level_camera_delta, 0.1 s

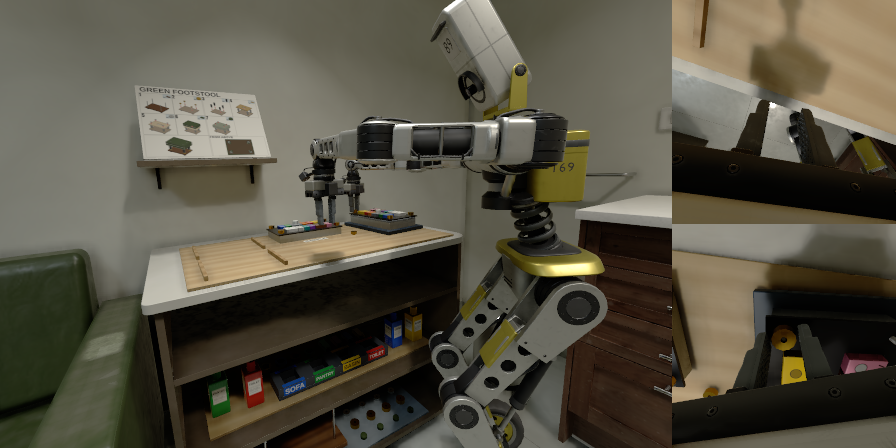R 80 188 1412, 0 100 0, 65 0 76, 30. L -36 149 895, 0 100 -1, 80 0 61, 31. Base. Camera 1075, -1 18 98, 100 4 0

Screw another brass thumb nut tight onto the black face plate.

R500500500500441500500 L500500500500500500500 B500500500
